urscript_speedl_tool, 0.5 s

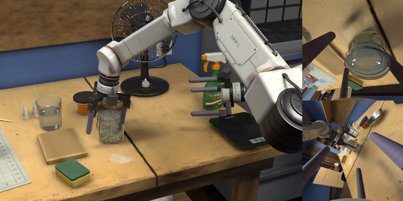R 143 608 1330, -99 10 10, 12 17 98, 116. L -169 693 1276, -20 98 0, 98 20 -2, 116. Camera 746, 0 43 90, 100 0 0

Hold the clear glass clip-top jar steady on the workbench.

speedl(in_tool([0.000, 0.000, 0.000, 0.00, 0.00, 0.00]), a=5) # right
rq_move(0) # right
speedl(in_tool([0.001, -0.001, 0.002, 0.00, -0.01, 0.00]), a=5) # left
rq_move(88) # left
